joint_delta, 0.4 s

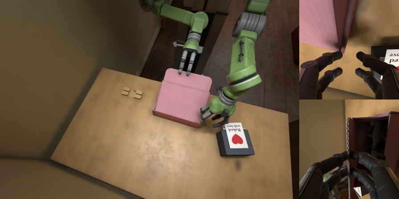R joints -67 -46 39 104 -39 -86 -81, 393 -15 993, 93 -1 -38, -38 0 -93, 0, tips 18 -6 146, 18 7 146, -18 7 146, -18 -6 145. L joints -4 -12 58 58 37 -106 -41, 565 149 921, 28 -7 -96, -17 98 -12, 25, tips 18 21 147, 18 -21 146, -18 -21 147, -18 21 146. Torso joints 789. Base. Camera 821 -8 1561, -39 -19 -90, -31 95 -6

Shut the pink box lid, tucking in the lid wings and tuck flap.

R500489518491498502503500t500522487i500470481m500470481r500528482 L509850299217685498391499t500500500i500500500m500500500r500500500 T499 B500500500
